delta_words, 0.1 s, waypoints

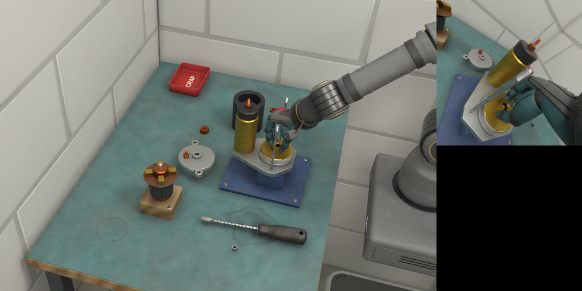R 167 800 926, -2 100 -1, -56 -1 83, 18, tips 13 22 104, 18 53 105, 4 52 104. Base. Camera 901, 3 66 75, 100 -4 0

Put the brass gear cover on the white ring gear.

R right 0 tipaway 0 open 1t500499500i500501500m500501500 B500500500
